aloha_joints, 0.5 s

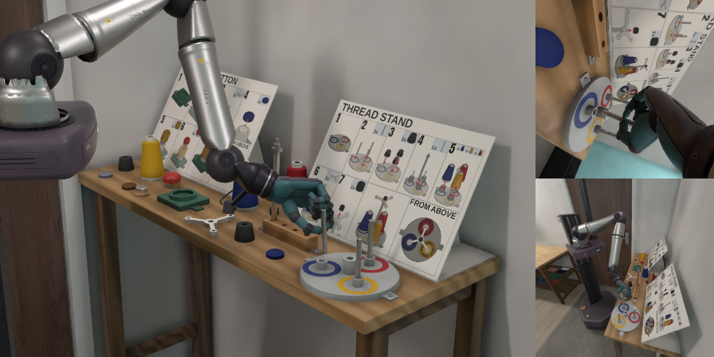R joints -38 74 -30 110 22 -50 -39, 592 -1 92, 52 -66 -54, 79 62 0, 0, tips 18 35 107, 19 55 108, 6 44 65, -10 42 57, -22 41 52. Torso joints 813. Base. Camera 359 -1384 674, 8 94 -32, 100 -9 0
[-0.664, 1.288, -0.518, 1.914, 0.390, -0.880, -0.681, 0.00, 0.018, 0.035, 0.107, 0.019, 0.055, 0.108, 0.006, 0.044, 0.065, -0.010, 0.042, 0.057, -0.022, 0.041, 0.052, 0.813, 0.000, 0.000, 0.000]

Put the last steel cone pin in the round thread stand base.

[-0.680, 1.301, -0.525, 1.903, 0.411, -0.848, -0.713, 0.00, 0.018, 0.040, 0.105, 0.020, 0.050, 0.105, 0.006, 0.044, 0.065, -0.010, 0.043, 0.057, -0.021, 0.041, 0.052, 0.813, 0.000, 0.000, 0.000]
